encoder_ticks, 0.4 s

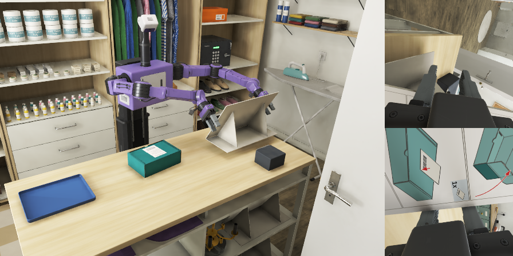R joints 102 8 73 85 -106 -92 35, 641 19 170, 81 -14 -58, 57 -9 82, 41. L joints 87 68 90 75 83 37 -103, 709 464 170, 81 -13 -58, 57 -9 82, 40. Torso joints 743. Base. Camera 1644 -1208 923, -62 65 -44, 71 71 4
3208,2138,2876,3020,844,1005,2450,41,3041,2821,3068,2905,2988,2473,879,40,743,0,0,2048

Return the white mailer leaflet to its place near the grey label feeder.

3173,2118,2838,3007,795,1034,2487,40,2996,2810,3053,2900,3002,2408,898,40,743,0,0,2048
